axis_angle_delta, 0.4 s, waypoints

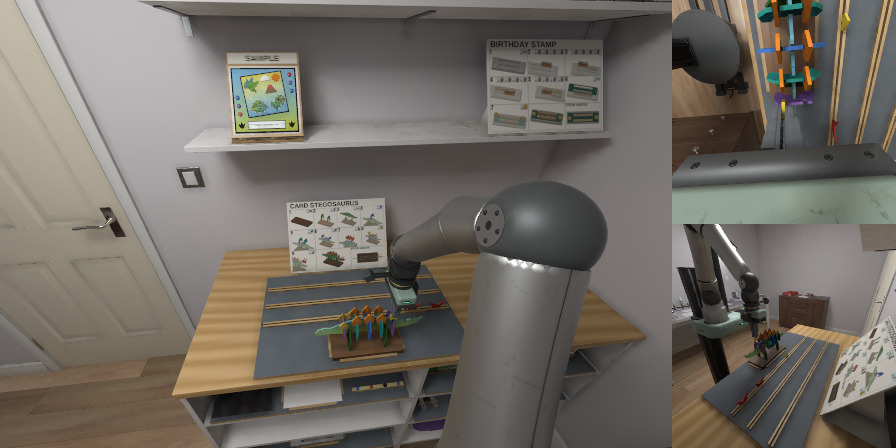R 474 -84 994, 0 0 -100, 100 0 0, 3. Base. Camera 21 139 1603, 83 -10 -55, -12 -99 0

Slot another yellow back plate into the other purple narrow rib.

position: 0.1 0.0 -0.7; gripper: 0.0
base: 0.0 0.0 0.0
